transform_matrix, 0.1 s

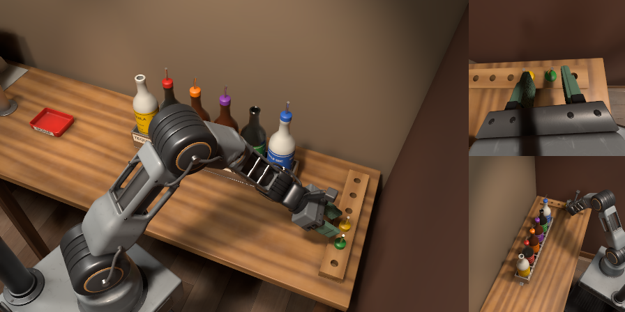R 515 -306 940, 33 -77 -55, -92 -39 0, 45. Camera -84 -461 1844, 52 40 -76, 62 -78 1
matrix: 0.219 -0.919 0.328 0.515 -0.505 -0.394 -0.768 -0.306 0.835 0.003 -0.550 0.940; gripper: 0.045

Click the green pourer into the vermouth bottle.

matrix: 0.215 -0.919 0.330 0.516 -0.499 -0.394 -0.772 -0.310 0.840 0.001 -0.543 0.934
